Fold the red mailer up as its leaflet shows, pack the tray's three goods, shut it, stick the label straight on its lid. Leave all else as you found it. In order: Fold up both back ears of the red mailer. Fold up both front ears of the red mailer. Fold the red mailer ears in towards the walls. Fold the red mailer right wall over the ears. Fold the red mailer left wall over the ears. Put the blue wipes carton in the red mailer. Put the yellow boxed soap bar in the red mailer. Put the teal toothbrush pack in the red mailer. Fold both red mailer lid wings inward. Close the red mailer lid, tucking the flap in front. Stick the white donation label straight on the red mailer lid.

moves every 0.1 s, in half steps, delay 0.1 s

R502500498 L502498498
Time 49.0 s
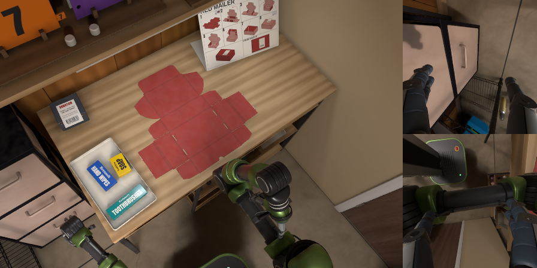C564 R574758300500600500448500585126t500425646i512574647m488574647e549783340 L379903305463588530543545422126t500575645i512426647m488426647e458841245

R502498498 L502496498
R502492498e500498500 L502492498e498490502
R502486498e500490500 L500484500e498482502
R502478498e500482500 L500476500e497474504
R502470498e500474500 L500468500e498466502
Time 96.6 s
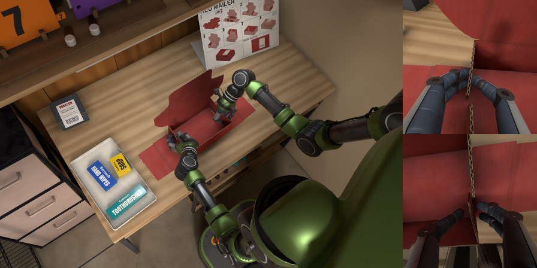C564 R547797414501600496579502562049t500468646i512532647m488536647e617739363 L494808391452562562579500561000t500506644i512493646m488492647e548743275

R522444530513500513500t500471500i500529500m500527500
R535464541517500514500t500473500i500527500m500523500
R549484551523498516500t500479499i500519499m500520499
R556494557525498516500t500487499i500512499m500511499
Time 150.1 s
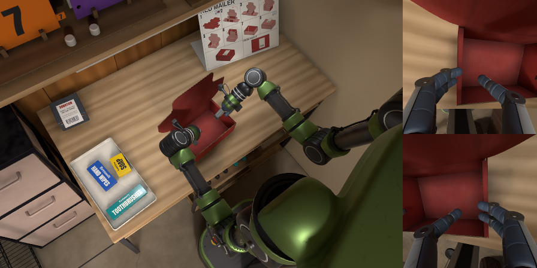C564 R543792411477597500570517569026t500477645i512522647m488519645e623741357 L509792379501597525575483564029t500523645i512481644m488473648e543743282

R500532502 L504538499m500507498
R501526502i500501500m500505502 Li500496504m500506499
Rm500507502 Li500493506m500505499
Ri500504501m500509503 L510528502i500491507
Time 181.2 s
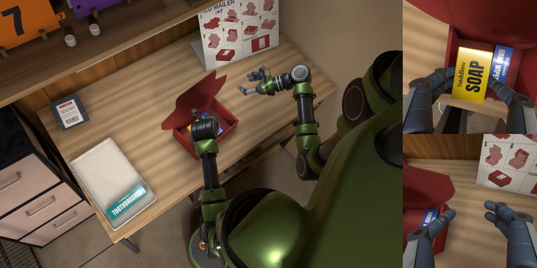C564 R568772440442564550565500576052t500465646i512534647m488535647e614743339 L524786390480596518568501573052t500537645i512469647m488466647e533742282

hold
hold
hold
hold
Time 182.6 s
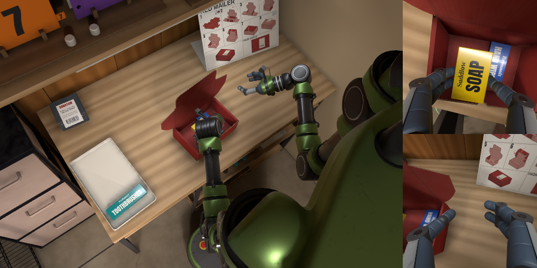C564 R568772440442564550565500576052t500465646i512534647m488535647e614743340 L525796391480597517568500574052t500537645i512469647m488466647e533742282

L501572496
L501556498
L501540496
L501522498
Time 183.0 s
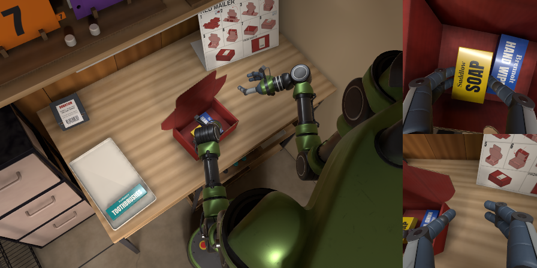C564 R568772440442564550565500576052t500465646i512534647m488535647e614743340 L525808391480596517567500574052t500537645i512469647m488466647e533742283

hold
L499502497
hold
hold
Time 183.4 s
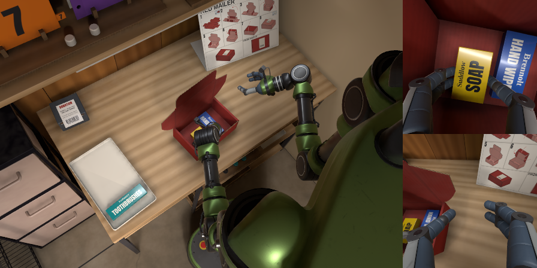C564 R568772440442564550565500576052t500465646i512534647m488535647e614743339 L525810391481596518567500574052t500536645i512469647m488466647e533742283

L501494498t500497500i500506499
L501484498t500499500i500501500m500499500
L504452501t500501500i500498500m500498500
L507416503t500503500i500497500m500497500
L507390503t500504500i500496500m500496500
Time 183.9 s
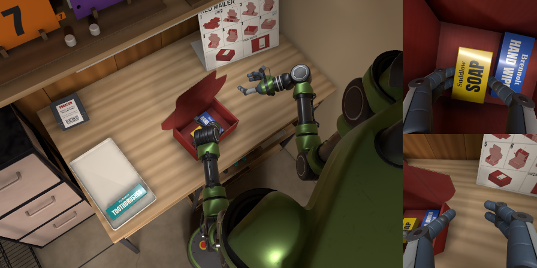C564 R568772440442564550565500576052t500465646i512534647m488535647e614743340 L525806391480596518567500574055t500538645i512467647m488465647e533742283

L501386496500496500500t500508500i500489500m500492500
L474410473501486503500t500506500m500492500
L444438444502474505500i500492499
L419468422502464507500
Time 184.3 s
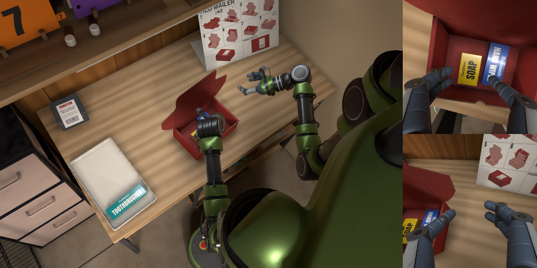C564 R568772440442564550565500576052t500465646i512534647m488535647e614743340 L522788389478596517562500578071t500545645i512457647m488457647e534743279

L408484411503460508500t500501500
L405492408503458508500
L405496408503458508500
L405496408503458508500
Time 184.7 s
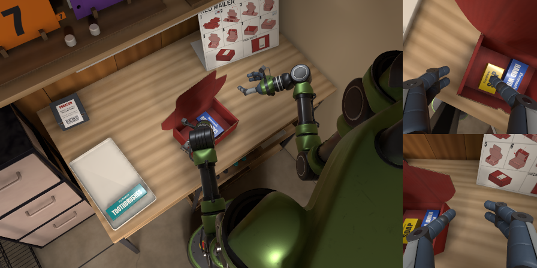C564 R568772440442564550565500576052t500465646i512534647m488535647e614743340 L508785375472595514545500589073t500545645i512456646m488456647e535743267

L404498410503456508500
L404502410502456505500
L404506410501454503500
L402512409500452500500
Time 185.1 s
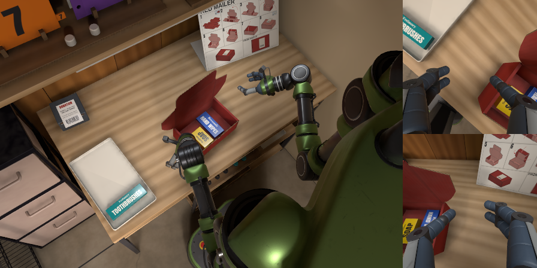C564 R568772440442564550565500576052t500465646i512534647m488535647e614743340 L491785360466594507520500598073t500546645i512455646m488456647e539743258

L401518411501452498500
L401522413502450494500
L402526415501448492500
L402530415502448490500
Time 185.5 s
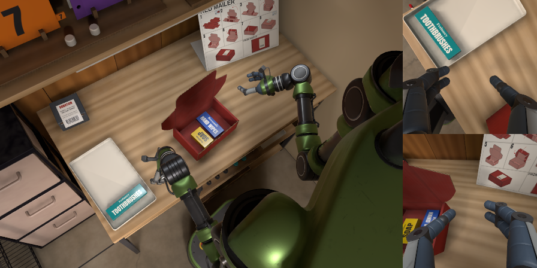C564 R568772440442564550565500576052t500465646i512534647m488535647e614743340 L474788345468595499492498600073t500546645i512455646m488456647e543742257

L402532415502448490500
L402532415502448490500
L405534418502450490500
L426548435501460492500
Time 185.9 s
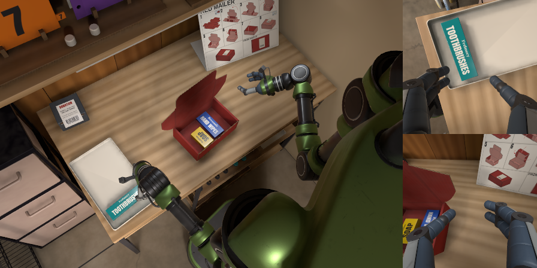C564 R567772440442564550565500576052t500465646i512534647m488535647e614743340 L456795328478597491458499591073t500546645i512455646m488456647e542743262

L450558457500474494500
L476548478499486497500
L491526490
hold
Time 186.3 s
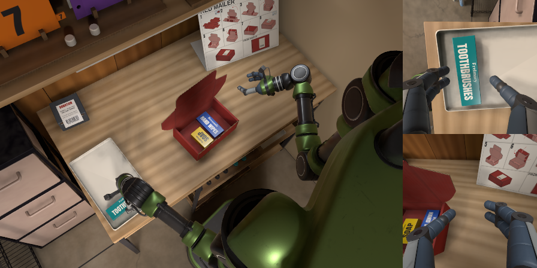C564 R567772440442564550565500576052t500465646i512534647m488535647e614743340 L449803323482598488448500585073t500546645i512455646m488456647e540743265

hold
hold
hold
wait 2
L502500501
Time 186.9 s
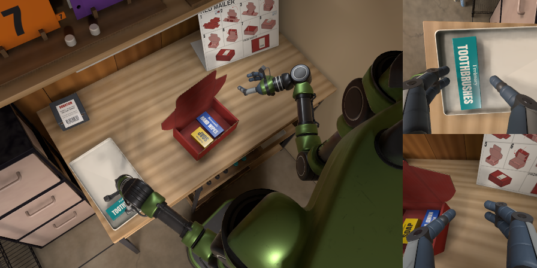C564 R567772440442564550565500576052t500465646i512534647m488535647e614743340 L449803323481598488447500585073t500546645i512455646m488456647e540743265

hold
hold
hold
L505518498t500503500i500497500m500497500
L508536497
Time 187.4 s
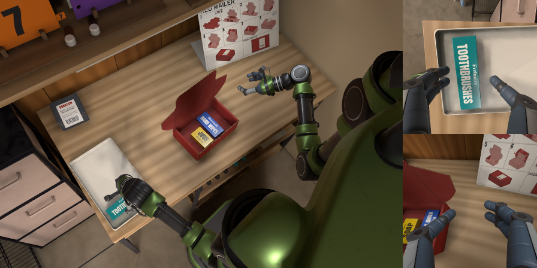C564 R567772440442564550565500576052t500465646i512534647m488535647e614743340 L450804323481598488447500585074t500546645i512455646m488455647e540743265

L508548497500502500500
L503546499
L501530498
L501516498
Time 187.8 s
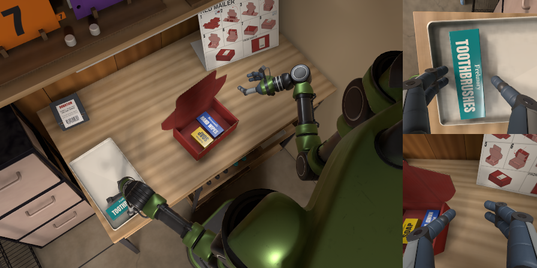C564 R568772440442564550565500576052t500465646i512534647m488535647e614743340 L450811323481598488448501585079t500548645i512453646m488452646e539743265

hold
hold
Lm500502502
hold
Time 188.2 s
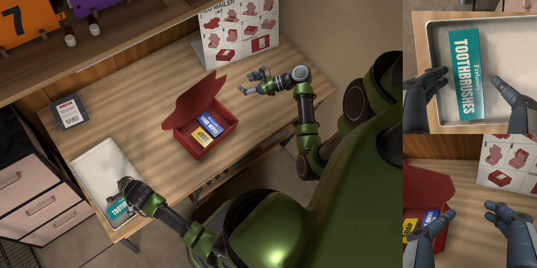C564 R568772440442564550565500576052t500465646i512534647m488535647e614743340 L450811323482598487448502586079t500548645i512453646m488452645e539743266

Lt500495500i500505500m500507501
hold
Lt500495500i500505500
Lt500495500i500505500
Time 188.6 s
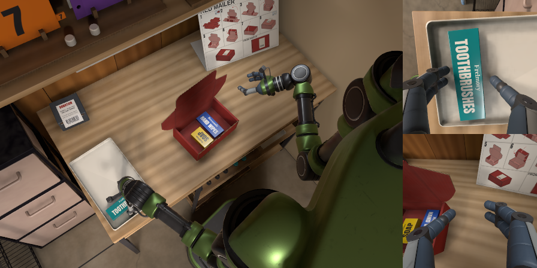C564 R568772440442564550565500576052t500465646i512534647m488535647e614743340 L450811323482598487448502586073t500545645i512457646m488452645e539743265

Lt500495500i500505500
Lt500495500i500505500m500502501
Lt500495500i500505500
Lt500495500i500505500
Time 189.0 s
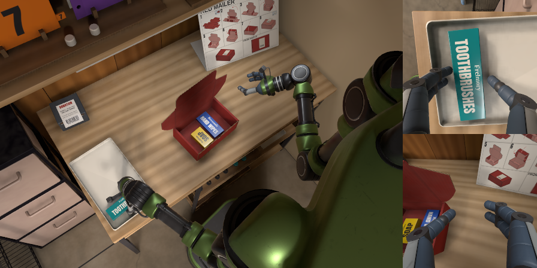C564 R568772440442564550565500576052t500465646i512534647m488535647e614743340 L450811323482598487448502586066t500540645i512462646m488452645e539743265

Lt500495500i500505500
Lt500495500i500505500
Lt500495500i500505500
Lt500495500i500505500
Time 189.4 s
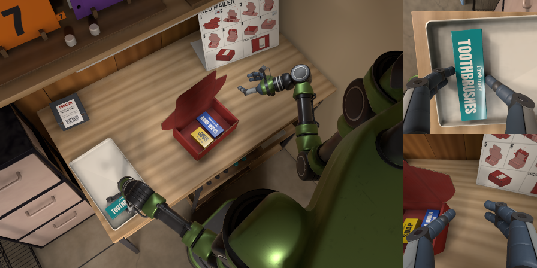C564 R568772440442564550565500576052t500465646i512534647m488535647e614743340 L450811323482598487448501586059t500536645i512467647m488452645e539743265

Lt500499500i500501500
Lt500497500i500502500m500505502
Lt500494499i500505499m500508501
Lt500491498i500507498m500510501
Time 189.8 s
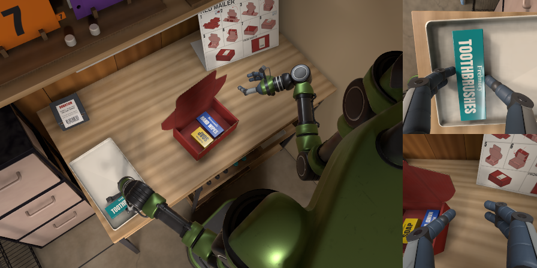C564 R568772440442564550565500576052t500465646i512534647m488535647e614743340 L450811323482598487448501586058t500534645i512467647m488452645e539743265

hold
Li500509499m500510501
L501496498m500510501
L501472498i500511498
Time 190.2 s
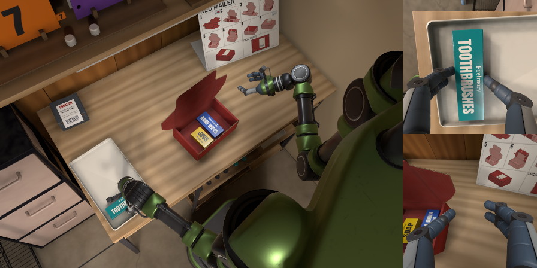C564 R568772440442564550565500576052t500465646i512534647m488535647e614743340 L450811323482598487448502586054t500532644i512467647m488455645e539743265

L500448500t500493500m500509501
L501428498
L503434497t500492499i500512498m500503500
L503458497
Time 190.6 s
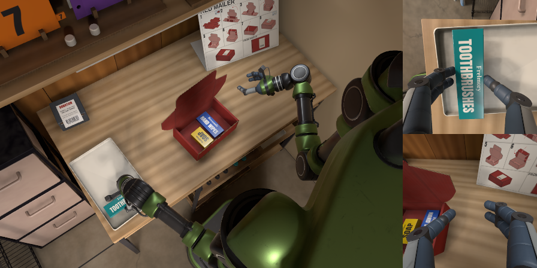C564 R567772440442564550565500576052t500465646i512534647m488535647e614743340 L450801323481598488448500586049t500532645i512468647m488463646e540743264

hold
hold
hold
hold
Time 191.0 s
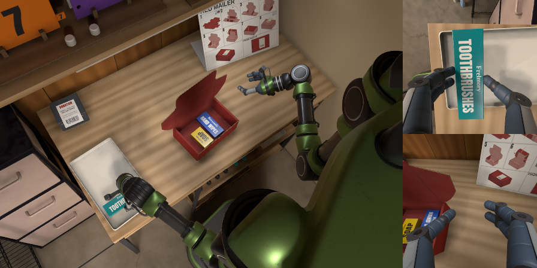C564 R567772440442564550565500576052t500465646i512534647m488535647e614743340 L450799323481598488448500585048t500531645i512467647m488464646e540743264

L518490513500528504500
L537480527502558507500
L550474536503580510500
L553472540505586510500
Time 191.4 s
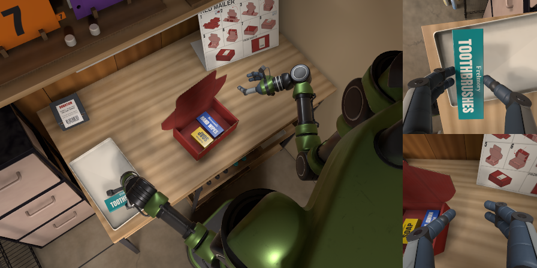C564 R567772440442564550565500576052t500465646i512534647m488535647e614743340 L455797327476597494472499596048t500531645i512467647m488464646e543743262

L553472542505586510500
L553472542503586510500
L553472542503588510500
L553474542501588509500
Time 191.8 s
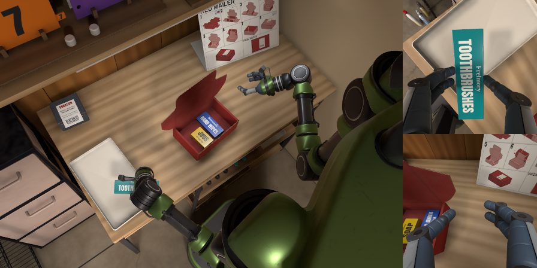C564 R567772440442564550565500576052t500465646i512534647m488535647e614743340 L464792334471595509523497597048t500531645i512467647m488464646e545742260

L553476542500588511500
L552476544500586511500
L552478544498586512500
L552478544498586512500
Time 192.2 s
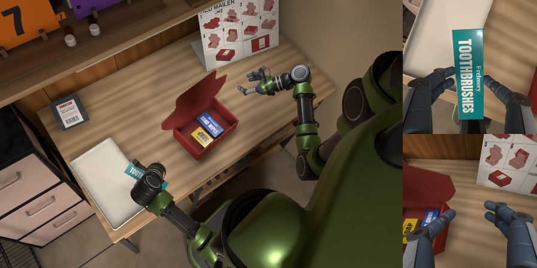C564 R567772440442564550565500576052t500465646i512534647m488535647e614743340 L473788342473593524568501573048t500531645i512467647m488464646e543743262

L554480544495586513500
L553482546495586513500
L555484547492586514500
L554486549494584517500
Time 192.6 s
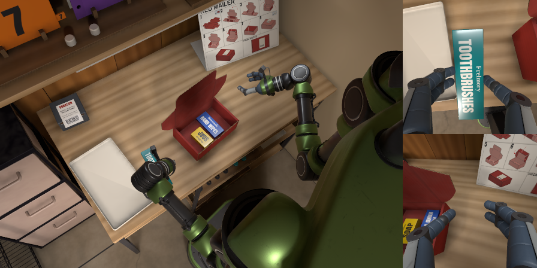C564 R567772440442564550565500576052t500465646i512534647m488535647e614743340 L482785351480592533595510530048t500531645i512467647m488464646e537743266

L554486549494582521500
L556488549499578525500
L560488551504574529500
L562490556507572531500
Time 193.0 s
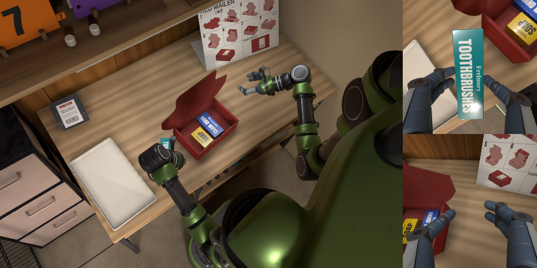C564 R567772440442564550565500576052t500465646i512534647m488535647e614743340 L491783360484590540596525484048t500531645i512467647m488464646e533743271

L571492566509570531500
L578496577506568528500
L584500588502560522500
L585504597498548516500
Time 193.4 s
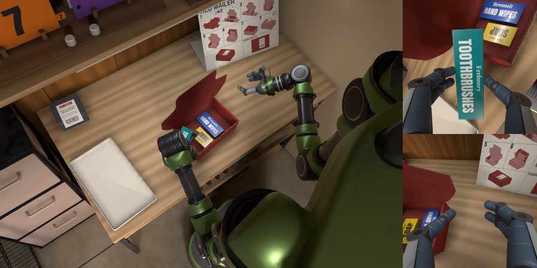C564 R568772440442564550565500576052t500465646i512534647m488535647e614743339 L504783373486586549576541450048t500531645i512467647m488464646e532743276

L586506600496540511500
L586506600495534509500
L586506600491534507500
L580506593492532505500
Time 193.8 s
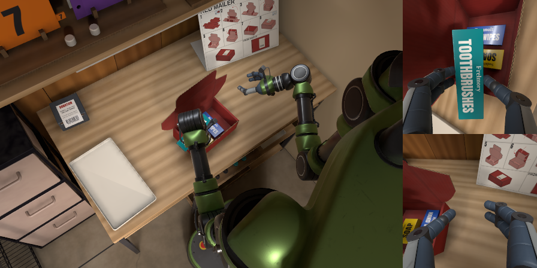C564 R568772440442564550565500576052t500465646i512534647m488535647e614743339 L519784390492587549560543433048t500531645i512467647m488464646e530740291

L557504565492522503500
hold
L510498506
hold
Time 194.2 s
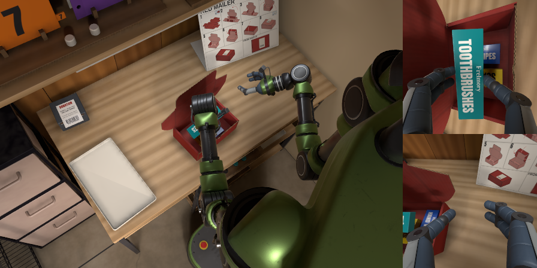C564 R568772440442564550565500576052t500465646i512534647m488535647e614743339 L526785399495589546553541426048t500531645i512467647m488464646e531737301

L500498496
hold
hold
hold
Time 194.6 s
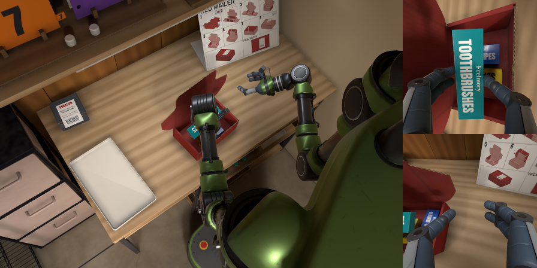C564 R568772440442564550565500576052t500465646i512534647m488535647e614743339 L526785399495589546553541426048t500531645i512467647m488464646e531737301

L499498497
hold
hold
L499530497492504499500
L500560500484506498500
